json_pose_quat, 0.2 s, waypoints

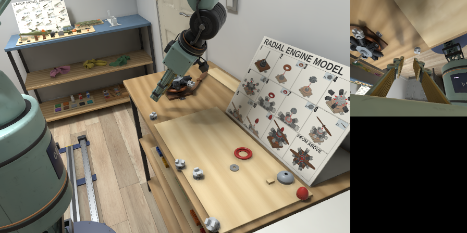R 524 108 905, -36 50 -79, -74 -66 -9, 36. Camera 292 -753 1353, 26 80 -53, 93 -36 -9
{"arm": {"position": [0.524, 0.108, 0.905], "rotation": [0.169, -0.869, 0.374, 0.277], "gripper": 0.036}}

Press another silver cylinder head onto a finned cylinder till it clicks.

{"arm": {"position": [0.511, 0.091, 0.880], "rotation": [0.148, -0.860, 0.343, 0.348]}}
